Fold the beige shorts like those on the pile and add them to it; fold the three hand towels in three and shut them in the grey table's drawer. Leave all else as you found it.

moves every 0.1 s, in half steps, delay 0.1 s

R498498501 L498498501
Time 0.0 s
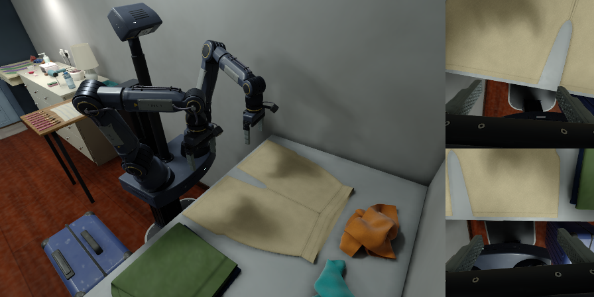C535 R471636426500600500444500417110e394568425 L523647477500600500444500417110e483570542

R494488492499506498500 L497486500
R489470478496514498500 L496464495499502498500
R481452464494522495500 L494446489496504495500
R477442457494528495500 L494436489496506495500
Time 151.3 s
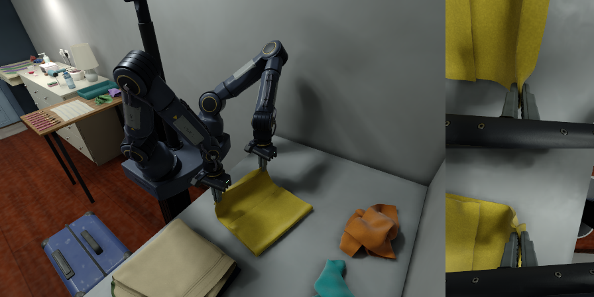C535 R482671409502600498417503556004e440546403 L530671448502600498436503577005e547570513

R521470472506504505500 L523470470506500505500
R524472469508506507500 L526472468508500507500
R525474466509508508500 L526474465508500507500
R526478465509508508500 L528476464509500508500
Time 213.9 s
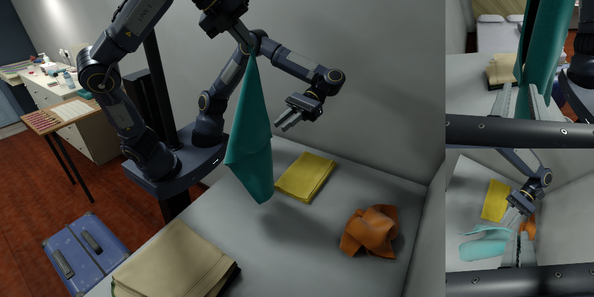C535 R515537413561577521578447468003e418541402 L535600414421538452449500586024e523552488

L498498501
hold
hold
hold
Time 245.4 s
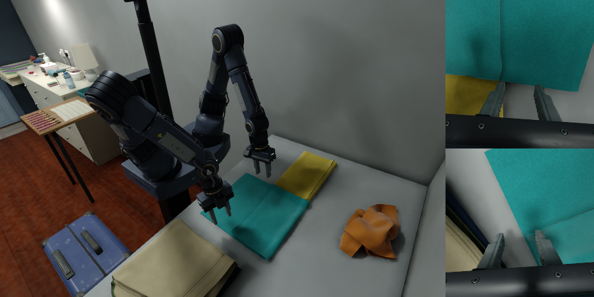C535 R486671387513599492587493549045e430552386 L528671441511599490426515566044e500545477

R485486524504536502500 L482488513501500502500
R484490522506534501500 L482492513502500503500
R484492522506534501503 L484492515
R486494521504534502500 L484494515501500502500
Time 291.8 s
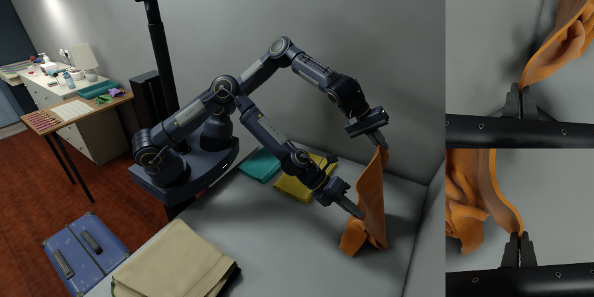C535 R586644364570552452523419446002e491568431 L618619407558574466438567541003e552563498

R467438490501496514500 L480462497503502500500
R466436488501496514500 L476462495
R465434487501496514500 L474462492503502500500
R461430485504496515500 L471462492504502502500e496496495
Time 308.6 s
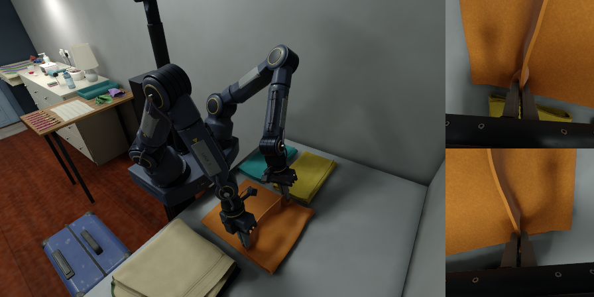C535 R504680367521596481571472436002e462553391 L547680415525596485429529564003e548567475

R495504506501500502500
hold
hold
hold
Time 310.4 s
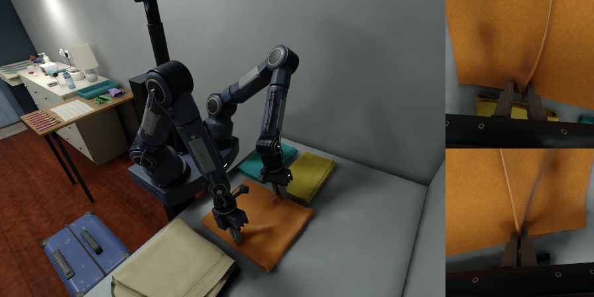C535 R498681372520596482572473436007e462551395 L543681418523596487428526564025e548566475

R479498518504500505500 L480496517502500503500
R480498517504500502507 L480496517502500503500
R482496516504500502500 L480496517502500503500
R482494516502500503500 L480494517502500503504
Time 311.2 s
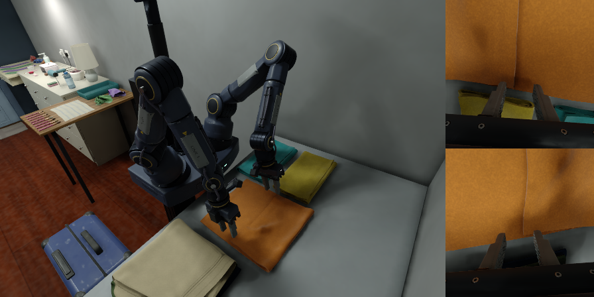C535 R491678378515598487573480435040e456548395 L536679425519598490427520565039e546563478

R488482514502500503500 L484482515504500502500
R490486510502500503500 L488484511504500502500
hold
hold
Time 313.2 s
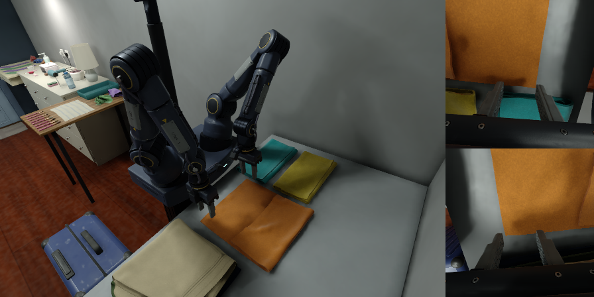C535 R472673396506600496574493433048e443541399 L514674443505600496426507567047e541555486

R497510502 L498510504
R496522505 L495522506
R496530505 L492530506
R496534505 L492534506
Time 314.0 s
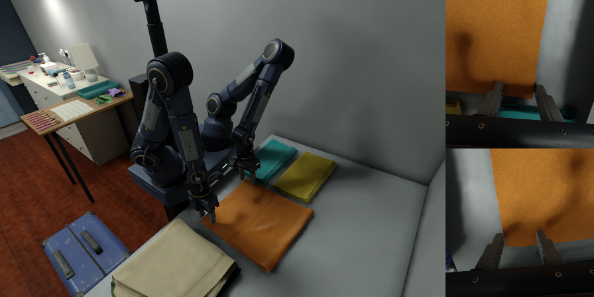C535 R471685397505600496574493433048e462547403 L513685445505600496426507567047e544561476

R498514501 L497514502
R498506501 L498504501
hold
hold
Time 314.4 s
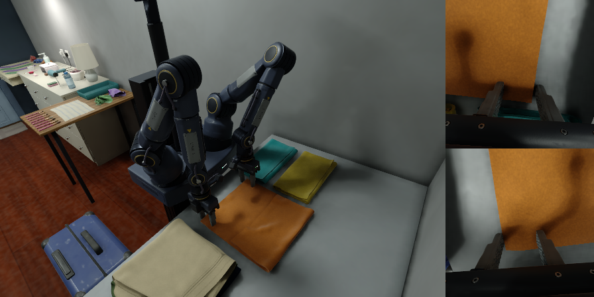C535 R471686397505600496574493433048e467550404 L513687445505600496426507567047e545563473

hold
hold
hold
R500508500497500500490 L498504501500500500490
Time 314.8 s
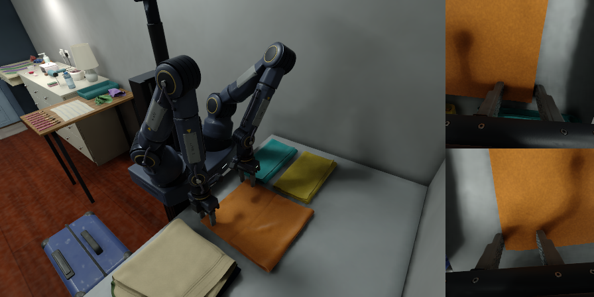C535 R471686397505600496574494433048e467550403 L513687445505600496426507567047e545564473

R500508500497500500490 L498504501500500500490
R500508500499500498490 L498504501499500498490
L500504500499500498500
L498504501500500500503
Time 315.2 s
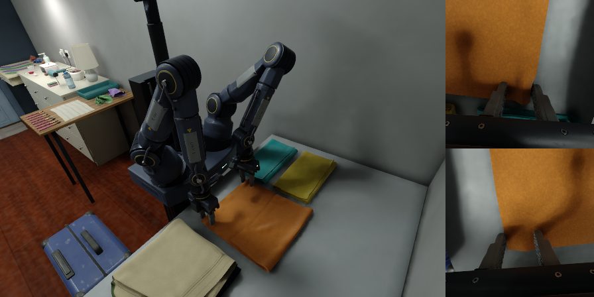C535 R471686398505600496575494434038e467550404 L513687445506600495426507567037e544563473

hold
R500506497499500498490 L500504500500500500493
R502506496499500498490 L502504499
R502504496497500500493 L502504499500500500490
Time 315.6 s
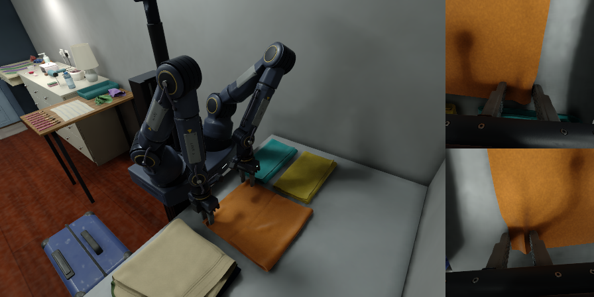C535 R471686398505600496575494434028e467550404 L513687445505600495426507567040e545563473

R504504495 L505504496500500500490
R505506494500500500490 L508504494500500500490
R508506491500500500490 L508504491
R507504492499500498493 L505502496500500500490
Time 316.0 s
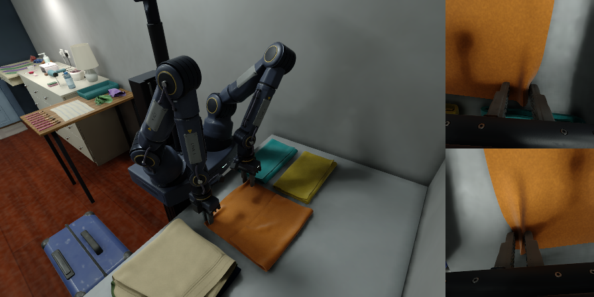C535 R472687397505600496574494433013e467550403 L514687444505600495426507567030e545564474

R507504492499500498495 L506504495500500500490
R504506495500500500495 L506504495500500500490
R507506492 L506502495
R507506492 L506504495500500500490
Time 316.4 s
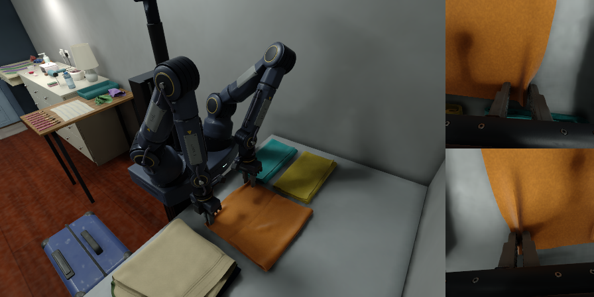C535 R473687396505600496575494434007e466550402 L515687443506600495426508567021e545564474

R508506491 L505504496503500500490
R507506492 L505504496503500500492
R505506494 L503504498500500500494
L503504498500500500495
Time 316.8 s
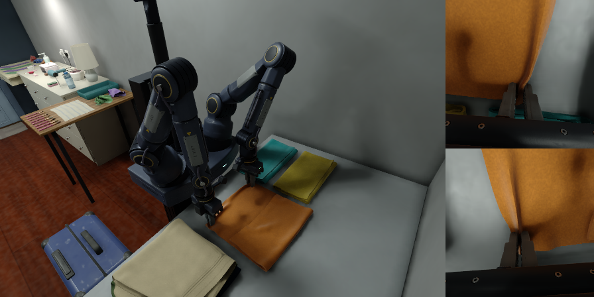C535 R474687395505600496575494434004e465550400 L516687442505600495426507567007e545564474

hold
hold
hold
L501506502500500500490
hold
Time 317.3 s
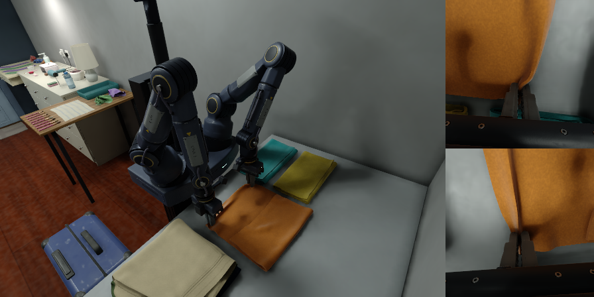C535 R475687394505600496575494434004e465550399 L516687441505600495426507567005e545564474

hold
R503488498 L501490502
R503472498 L503472500
R499460498 L502460499
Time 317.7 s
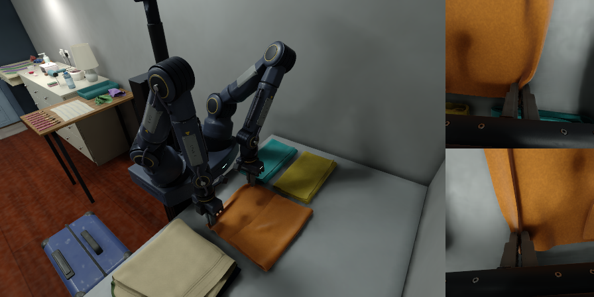C535 R475685394505600496574493434004e463549399 L517685441505600495426507567004e545563475

R499454498 L503456498
R506454495501500502500 L508456494501500502500
R512456489504500505500 L513456488504500505500
R520456483504500505500 L523454480506500505500e509498538
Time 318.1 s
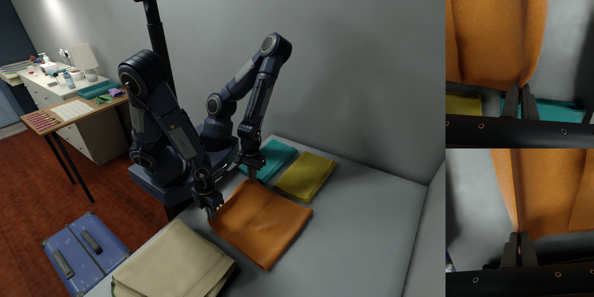C535 R476676393504600496575494434004e448544396 L518676440505600496426506566004e543558483

R527454477505500504500 L528454474506500505500
R532458473506500505500 L531460471505500506500
R536462468506500508500 L536462468506500508500
R539468465508500511500 L539468465509500508500
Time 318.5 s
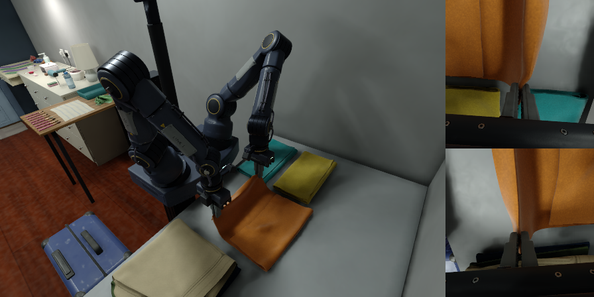C535 R482666387500600500575500433004e438543392 L524667434500600500425500567004e545557490

R541470461511500512500 L542468463511500512500
R543476460511500512500 L543476460511500512500
R544484462510500513500 L544484462511500512500
R543496460508500511500 L544498462510500510500
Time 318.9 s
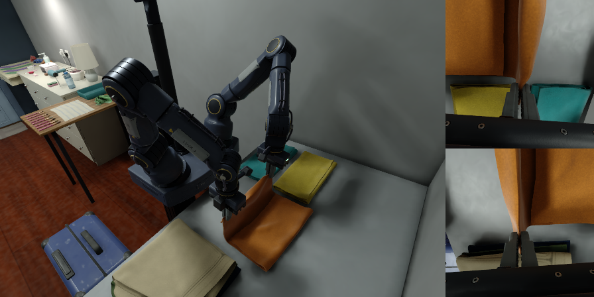C535 R493660378490599509574513434004e444548386 L535660425491599509426487566004e550563487

R541510461510500510500 L542510463508500511500
R541522461510502510500 L541522461508500511500
R541530464508502511500 L541528464510500510500
R536532468508500511500 L536532468510500510500
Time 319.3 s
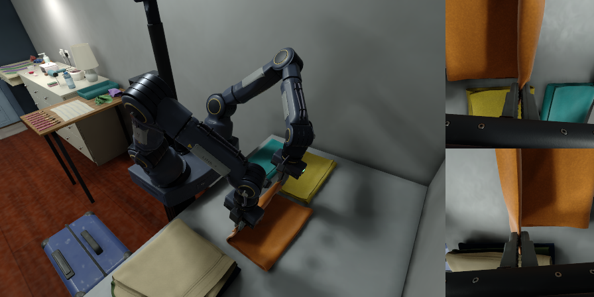C535 R501663370484598515572522435004e452554381 L543664417483598514427478565004e554571481

R531532471509500508500 L531532471509500508500
R525532476509500508500 L527534477509500508500
R523534480507500510500 L524534479507500510500
R520534483507500510500 L521534482507500510500
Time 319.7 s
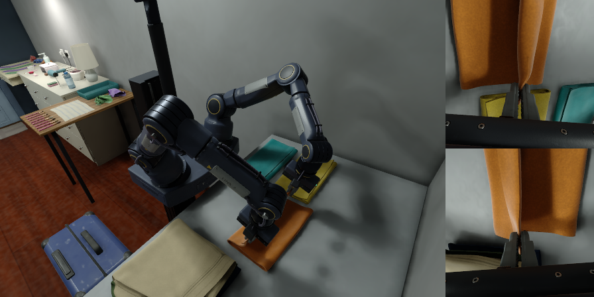C535 R508670364477595521571532437004e463565375 L550671411477595521429468563004e557582471

R518534484507500510500 L518534484509500508500
R515534486508500507500 L515534486508500507500
R511530492506500505500 L512530489505500506500
R505518496 L506518495
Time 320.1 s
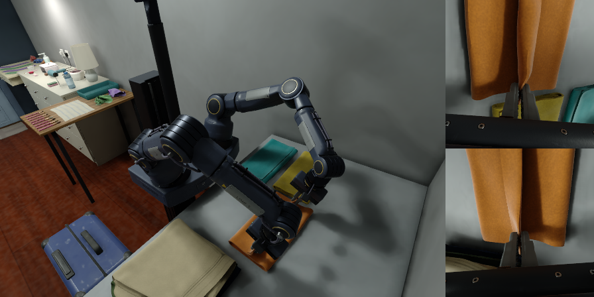C535 R512678361471592527568539438004e471576371 L554678407471592526431461561004e558592464

R500506500501500502500
hold
R498498501
L498498501501500502500
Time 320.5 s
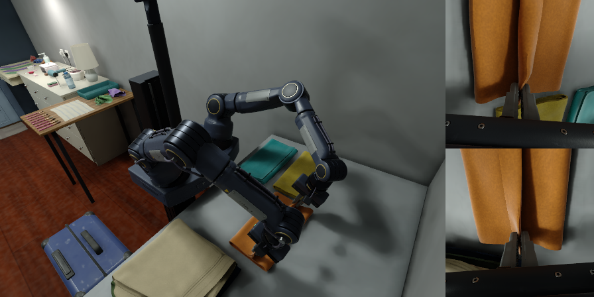C535 R512680360470591527568540439004e472579370 L555680407470592526432460561004e558595462

Le503512498
hold
hold
hold
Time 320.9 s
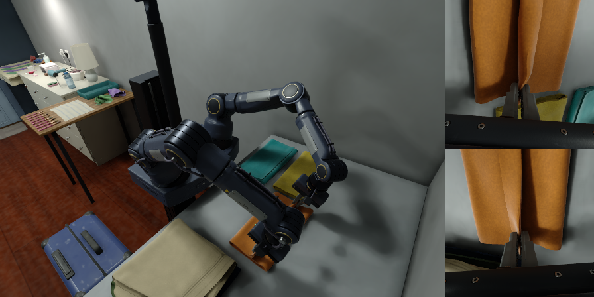C535 R512680360470591527568540439004e472579370 L555680407470591527432459561004e558596462

hold
R498498501500500500510 L498498501500500500510
hold
hold
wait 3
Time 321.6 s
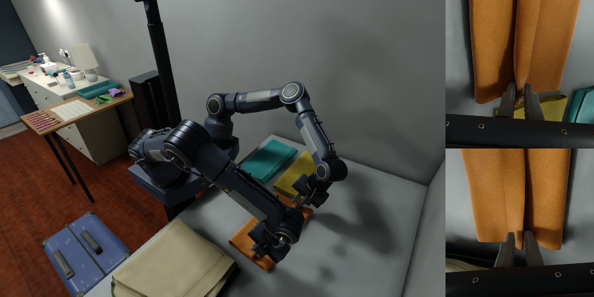C535 R512680360470591527568540439014e472579370 L555680407470591527432460561014e558596462

R500498503500500500510 L500500503500500500510
hold
hold
R498500501 L498498501
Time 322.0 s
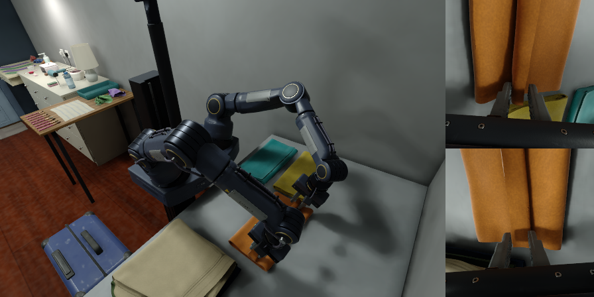C535 R513679360470591527568541439024e472579370 L555680407470591527432459561024e558596462

hold
hold
hold
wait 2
R505504496 L505502496
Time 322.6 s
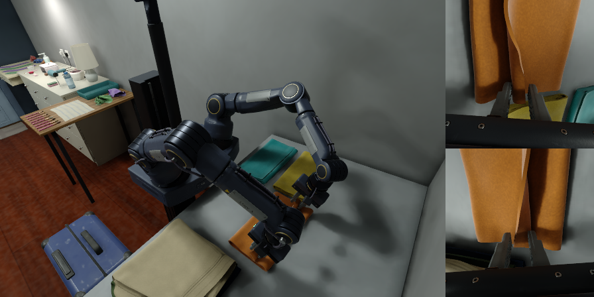C535 R513680360470591527568541439024e472579370 L555680407470591527432459561024e558596462

R510508490 L510506490
R516508485499500498500 L516506485499500498500
R520502483496500498500 L520502483498500497500
R523498480495500496500 L523498480496500495500
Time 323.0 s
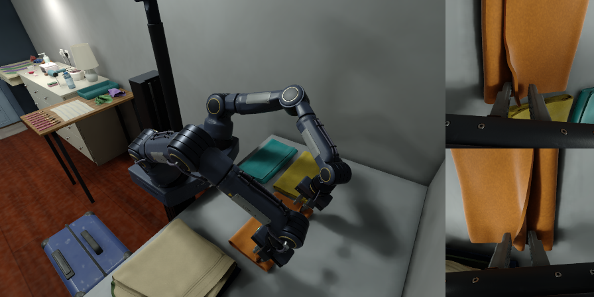C535 R516681357471592527568540438024e475582370 L559681404470592526431460561024e557599459

R526496478496500495500 L524498479496502495500
R529498473495500494500 L529498475495502494500
R533496470494500492500 L531496471494500492500
R529492475492500493500 L526492475493500490500
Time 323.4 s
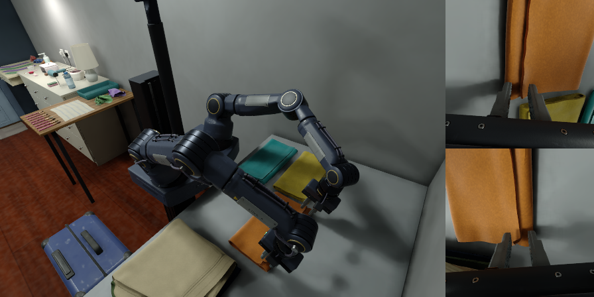C535 R522681352474594524569535437024e476585369 L564681399474594524431465563024e556601457

R520486483491500492508 L518488484491500492508
R513472490490500490500 L514474492490500490500
R505460496490500490513 L508462497490500490513
R502454499492500489500 L503454500490500490500
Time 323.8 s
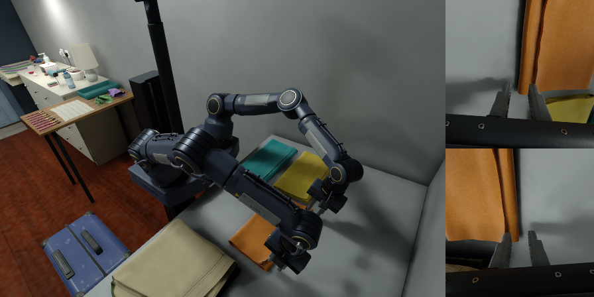C535 R526677349480596518571527435024e476584370 L568677395480596518429473565033e555599456

R499456498492500489515 L501456502490500490500
R497460502490500490500 L498460504492500489500
R495464506490500490503 L493466508492500489505
R488466511492500489500 L488466511491500492500e503466530
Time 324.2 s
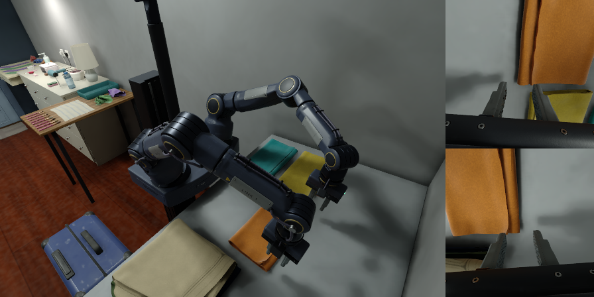C535 R526668348487599511573517434042e471575372 L568668395488599512427483566042e555590461

R484468515493500490500 L484468515491500492500
R480470517491500492500 L480470517491500492500
R477472520492500493505 L476474521493500490505
R475476524494500492500 L475476524494500492500
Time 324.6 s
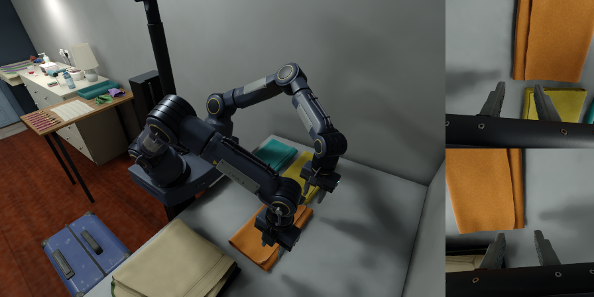C535 R522662351494600505574508433047e464565376 L565662398494600505426492567047e555581468

R474480525494500492500 L474478525492500493500
R473482523492500493500 L474482525494500495500
R473482523494500495503 L473484523495500494503
R475486524495500494500 L474486522495500494500
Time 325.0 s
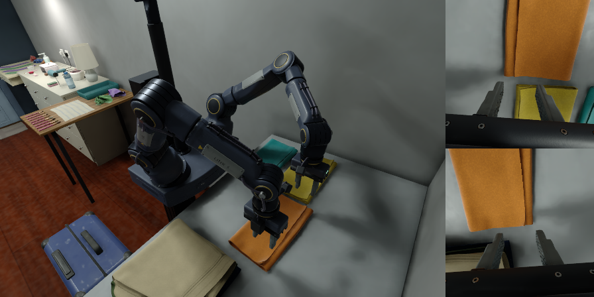C535 R517658356500600500574500433050e457557380 L559658403500600500426500567050e553572476

R478490521496500495500 L477488520496500495500
R485492514498500497500 L485492514498500497500
hold
hold
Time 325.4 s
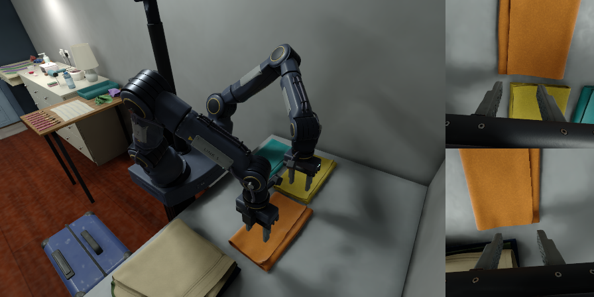C535 R513656360503600498574496433050e451552383 L556656407503600498426504567050e551567480

hold
hold
B495500500
B487501500
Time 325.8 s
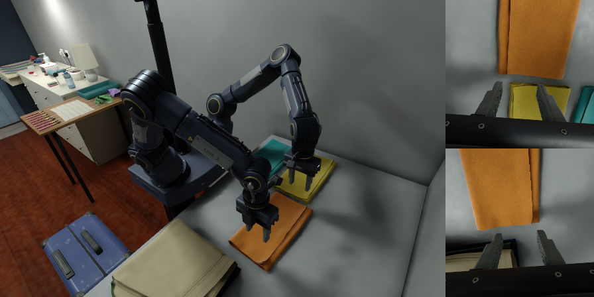C535 R513656360503600498574497433050e451552383 L556657407503600498426504567050e550567480

B477502500
B468502500
B459502500
B451503501
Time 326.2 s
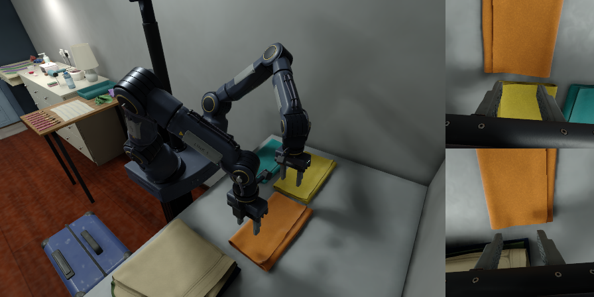C535 R506656367503600498574497433050e445552389 L548656414503600498426504567050e544567486

B445503501
B439504501
B435504500
B432504500
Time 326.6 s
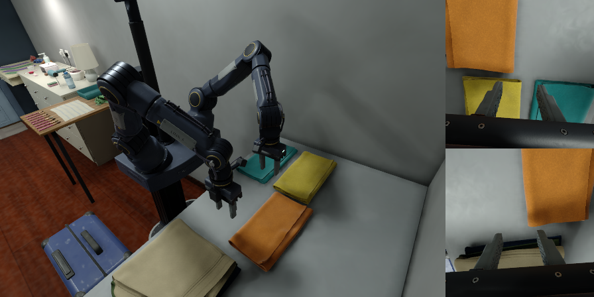C535 R485656386503600498574497433050e423552410 L528656433503600498426504567050e522567507

B431504501
B430504501
B430504500
B431504500
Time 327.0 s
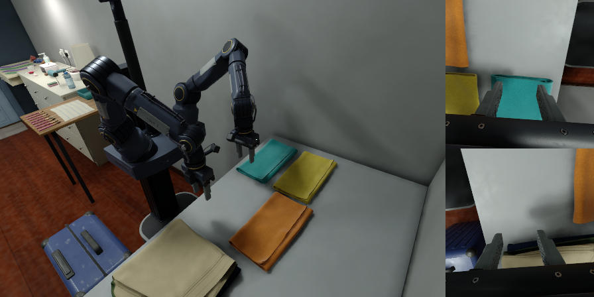C535 R467656404503600498574497433050e407552425 L509656451503600498426504567050e506567522

B436504501
B442504501
B447503500
B455503500
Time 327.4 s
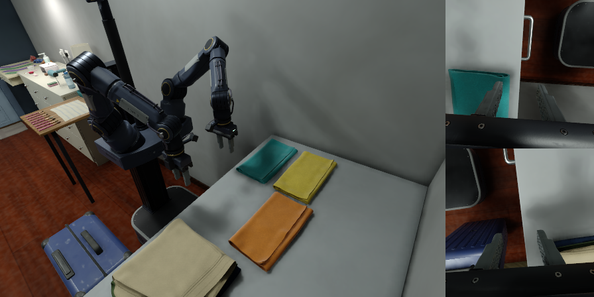C535 R447656423503600498574496433050e387552444 L489656470503600498426504567050e486567541

B462502500
B472502500
B482501501
B490501501
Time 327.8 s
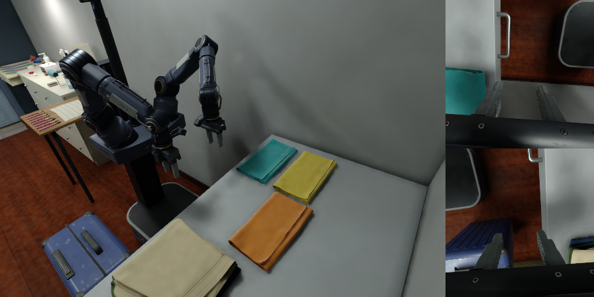C535 R437656433503600498574496433050e375552455 L479656480503600498426504567050e474567552

hold
hold
hold
hold
